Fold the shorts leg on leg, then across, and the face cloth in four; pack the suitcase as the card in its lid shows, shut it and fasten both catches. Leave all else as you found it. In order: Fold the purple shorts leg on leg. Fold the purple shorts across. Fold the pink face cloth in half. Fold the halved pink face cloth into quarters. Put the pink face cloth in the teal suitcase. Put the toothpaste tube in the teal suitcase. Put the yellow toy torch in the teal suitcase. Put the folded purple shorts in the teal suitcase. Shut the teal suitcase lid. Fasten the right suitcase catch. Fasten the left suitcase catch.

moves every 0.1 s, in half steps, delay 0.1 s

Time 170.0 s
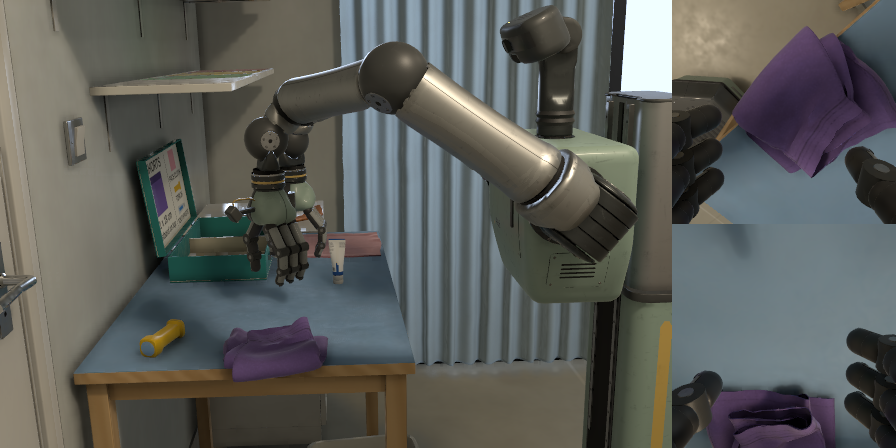C514 R477604618500600499600500497079t500451645i523547647m500548646r477547647e534518664 L470595554500600499428500569079t500549645i523453647m500453647r477453647e522511500

L501484480500468500500e507492495
L501484480500468500500
L500486482500468500500e504496497
L500488484500470500500e508490499
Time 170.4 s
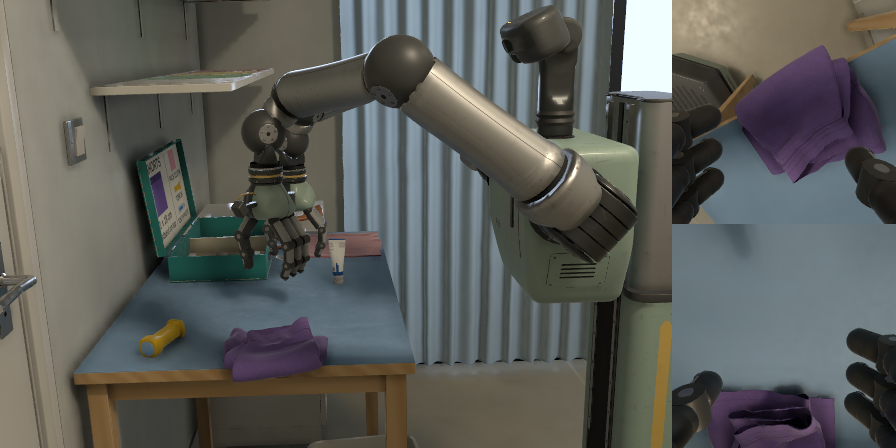C514 R477604618500600499600500497079t500451645i523547647m500548646r477547647e534518664 L470592550500600499413501550079t500549645i523453647m500453647r477453647e524509498

L500488484500470502500
L502488486500472500500
L502490486500474500500
L502492488500474500500e504496499
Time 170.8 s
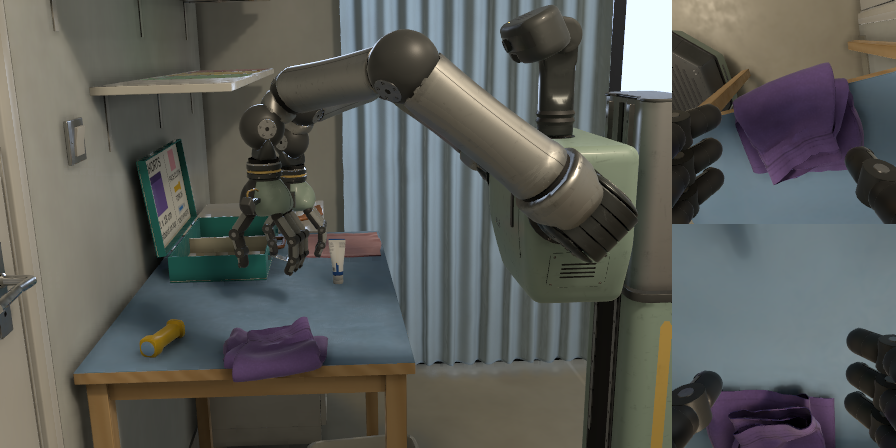C514 R477604618500600499600500497079t500451645i523547647m500548646r477547647e534518664 L470589547501600499405501530079t500549645i523453647m500453647r477453647e525507496

L502492488500476500500e510490501
L503492490500478500500e506494501
L503494490500480500500
hold
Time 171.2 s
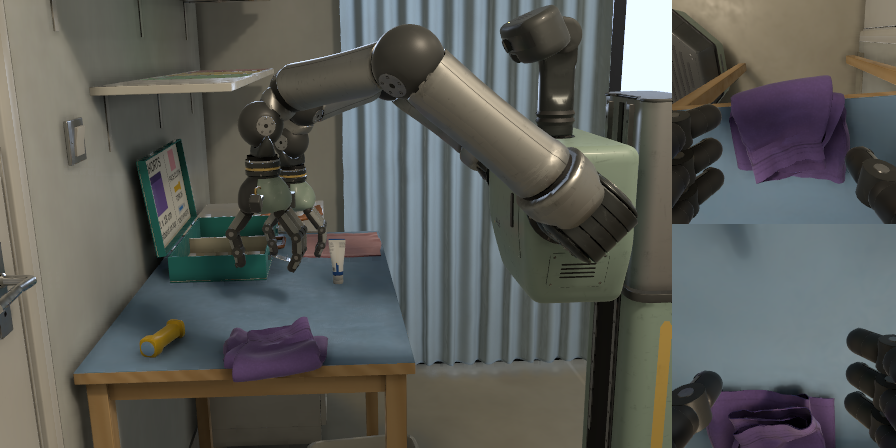C514 R477604618500600499600500497079t500451645i523547647m500548646r477547647e534518664 L470588545501600499401501512079t500549645i523453647m500453647r477453647e527506495

L501500496500496500500
hold
hold
R503490492
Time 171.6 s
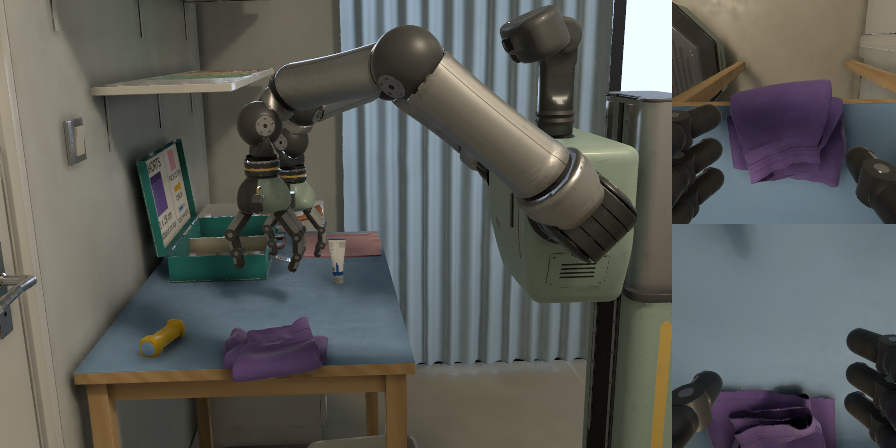C514 R477604618500600499600500497079t500451645i523547647m500548646r477547647e534518664 L469588544501600499400501509079t500549645i523453647m500453647r477453647e527506495

R502482482
R499476476e498476471
R499474474502498500500e503466464
R500472472e501472466
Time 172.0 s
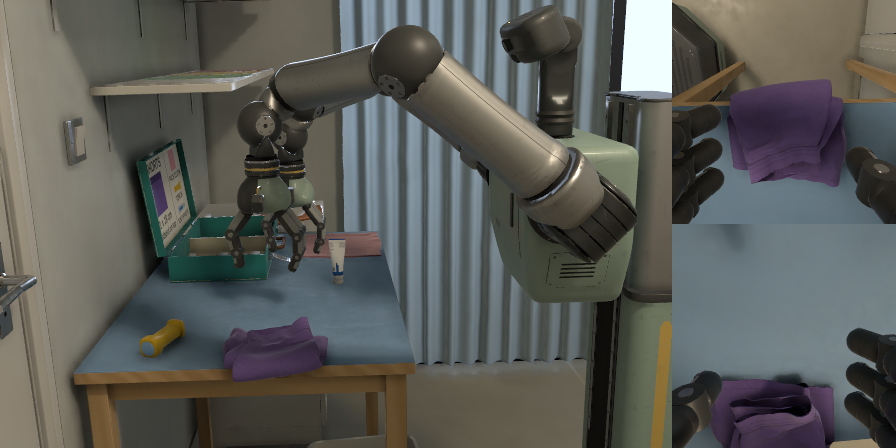C514 R476601615500600500600500497079t500451645i523547647m500548646r477547647e534515661 L469588544501600499400501509079t500549645i523453647m500453647r477453647e527506495

R500472472500498500500
R500472472
R499472474500496500500
R501476476
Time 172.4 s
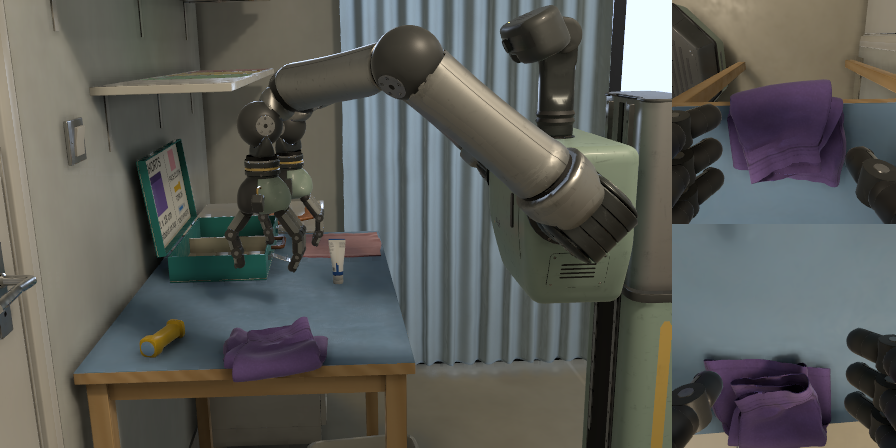C514 R476595609500600500600500498079t500451645i523547647m500548646r477547647e534510655 L469588544501600499400501509079t500549645i523453647m500453647r477453647e527506495

R501480480
R502488488
hold
hold
